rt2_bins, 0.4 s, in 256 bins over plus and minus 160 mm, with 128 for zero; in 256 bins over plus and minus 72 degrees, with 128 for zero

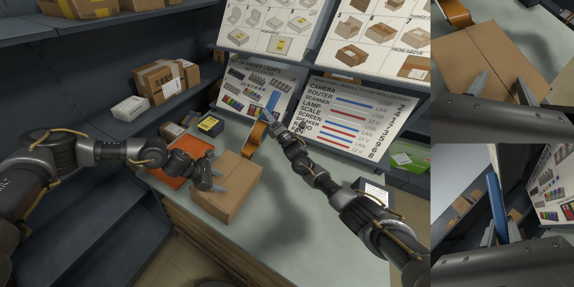R 764 -225 261, 77 49 40, 62 -49 -61, 22. L 497 -23 120, 9 -72 -69, -99 -13 0, 60. Base. Head 0 45. Camera 130 0 697, 71 0 -71, 0 -100 0

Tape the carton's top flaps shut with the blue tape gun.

0 113 140 141 121 117 128 255 128 128 128 128 128 128 116 128 128 128 128 128
